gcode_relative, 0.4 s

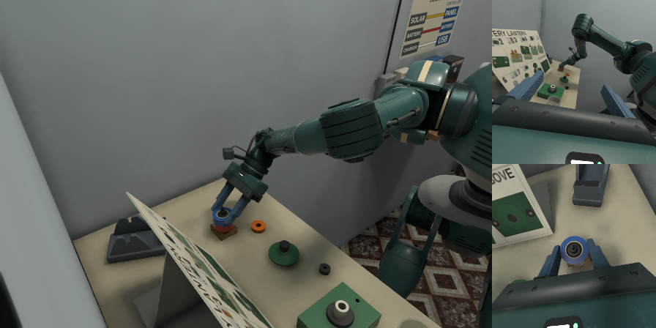R 352 -542 60, 65 -25 -71, -36 -93 0, 49. L 441 47 273, -25 -97 -7, -97 24 7, 110. Base. Camera 835 -157 607, -70 -46 -55, -55 84 -1

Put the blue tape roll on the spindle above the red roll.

T1 G91 G1 X0.1 Y-0.1 Z-1.0 A0.0 B0.0 C0.0 S62.8
